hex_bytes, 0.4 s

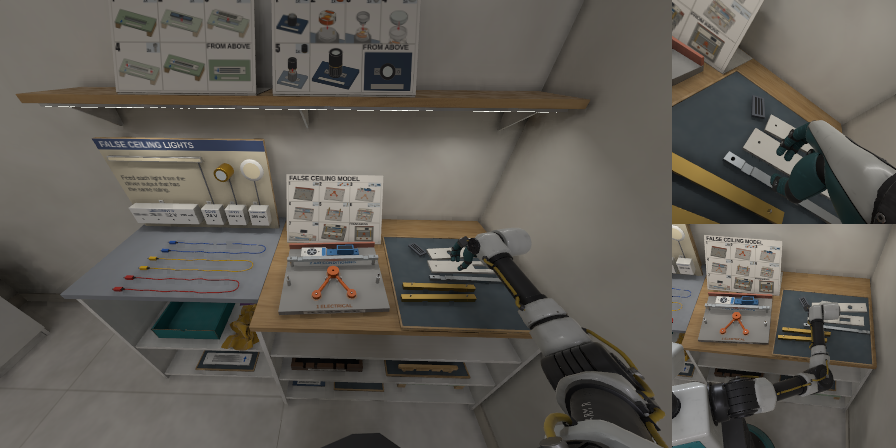R 433 575 553, -6 100 2, 4 -2 100, 27, tips 15 26 124, 23 68 125, 6 68 125, -10 40 66, -21 39 60. Base. Camera 1469, 0 59 81, 100 -1 0

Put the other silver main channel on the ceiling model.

4267A9878804809834B9A800800800800800800800800800800800800800800800800800800
